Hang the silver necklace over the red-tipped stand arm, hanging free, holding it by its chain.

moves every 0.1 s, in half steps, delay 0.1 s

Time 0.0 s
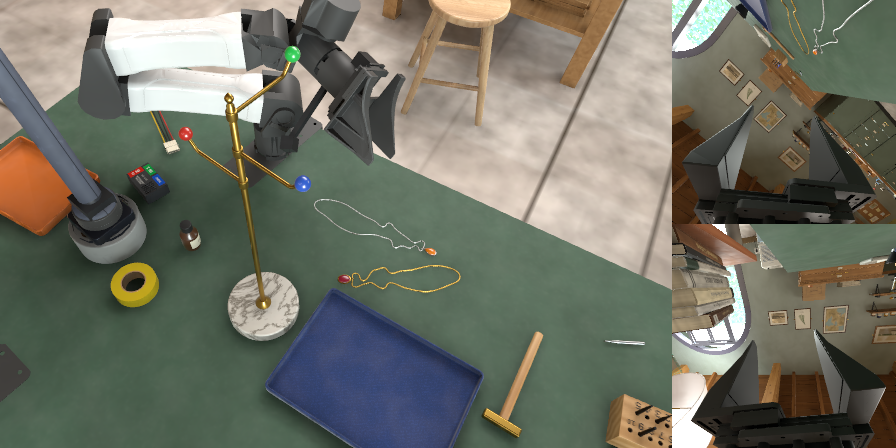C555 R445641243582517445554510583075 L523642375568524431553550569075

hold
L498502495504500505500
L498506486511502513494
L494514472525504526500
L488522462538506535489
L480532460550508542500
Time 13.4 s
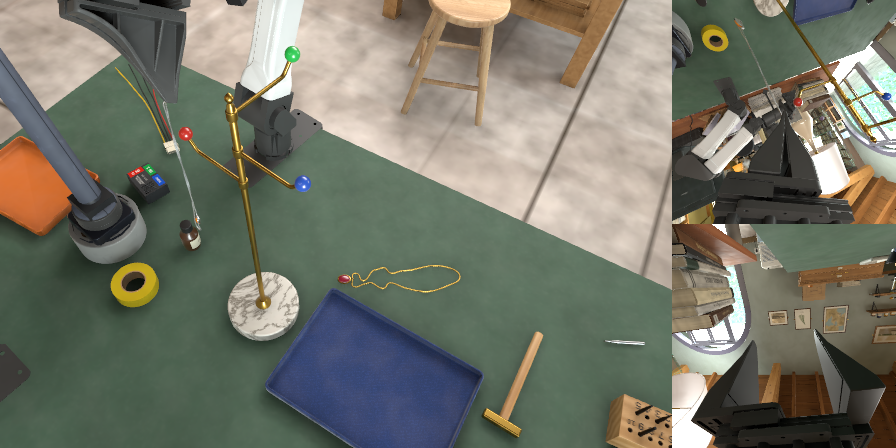C555 R445641243582517445554510583075 L462591346497571429562446443000

hold
hold
hold
hold
hold
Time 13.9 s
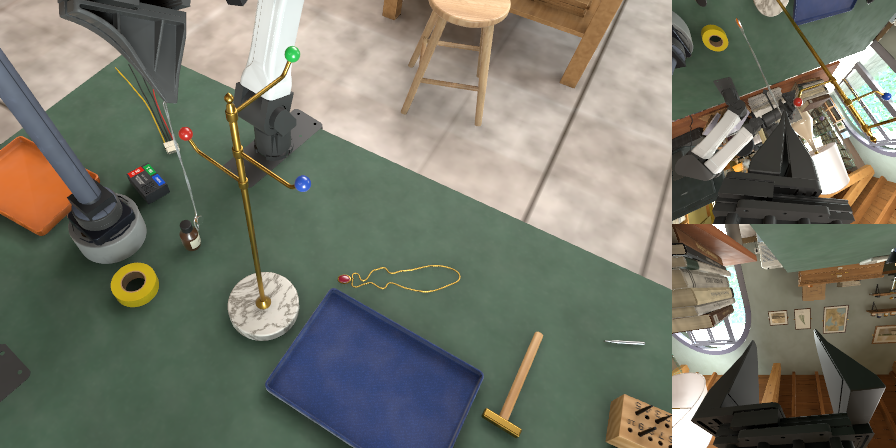C555 R445641243582517445554510583075 L462591346497571429562446443000

hold
hold
hold
hold
hold
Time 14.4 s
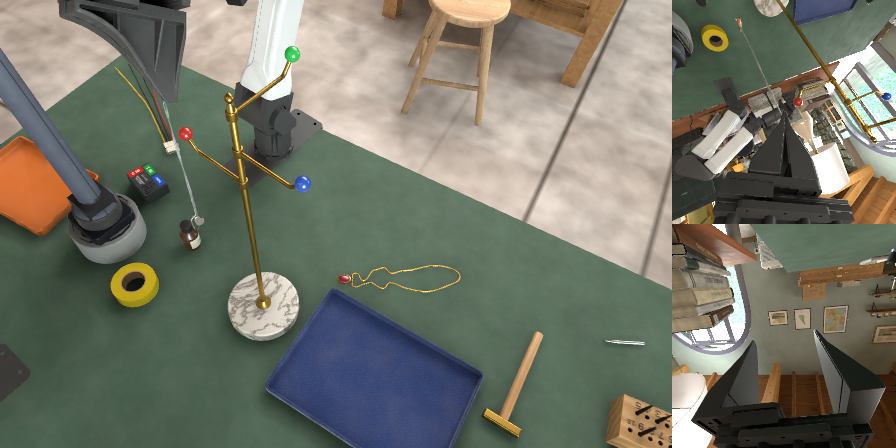C555 R445641243582517445554510583075 L462591346497571429562446443000

hold
hold
hold
hold
hold
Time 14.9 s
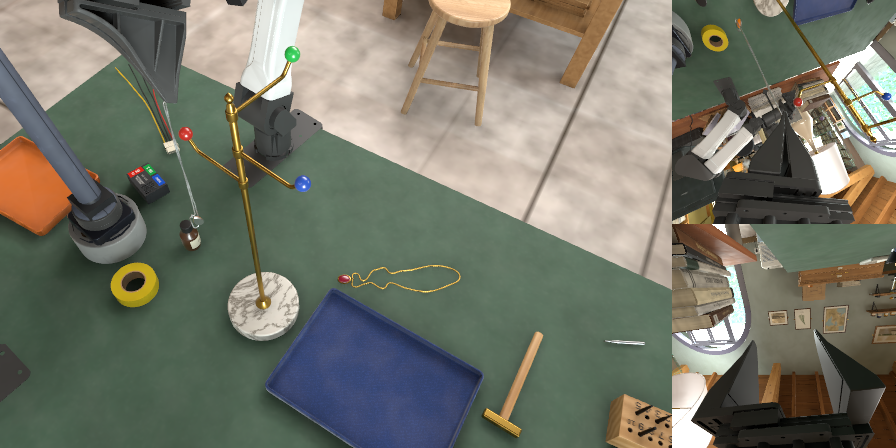C555 R445641243582517445554510583075 L462591346497571429562446443000

hold
hold
hold
hold
hold
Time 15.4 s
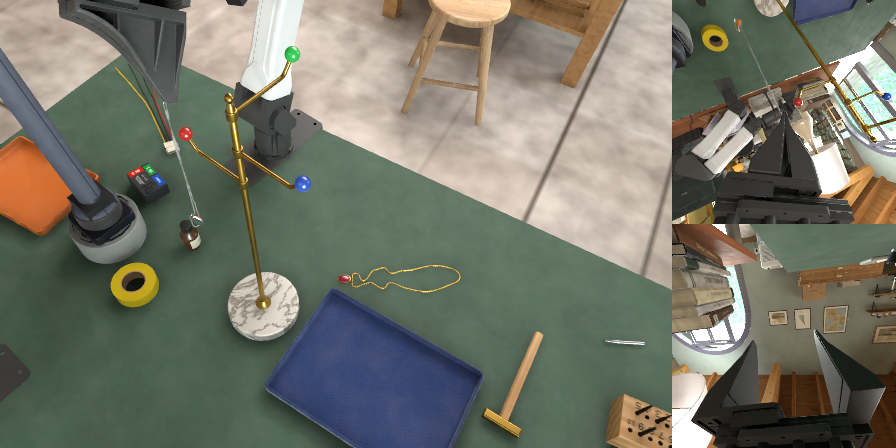C555 R445641243582517445554510583075 L462591346497571429562446443000

hold
hold
hold
hold
hold
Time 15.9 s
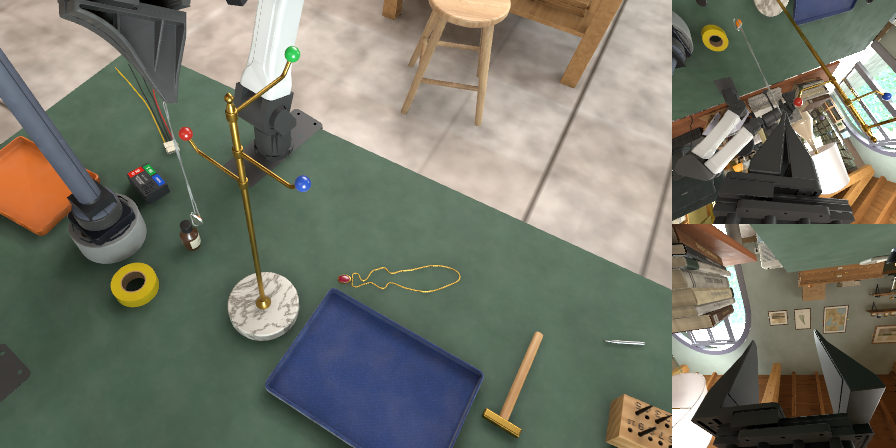C555 R445641243582517445554510583075 L462591346497571429562446443000

hold
hold
hold
hold
hold
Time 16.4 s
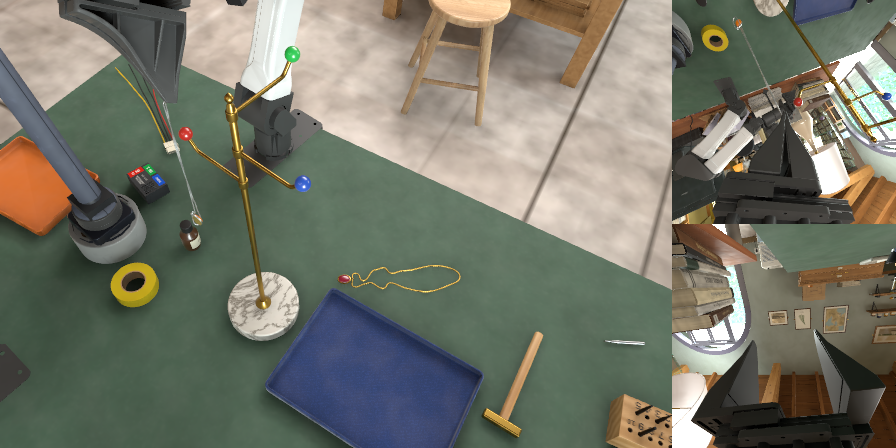C555 R445641243582517445554510583075 L462591346497571429562446443000

hold
hold
hold
hold
hold
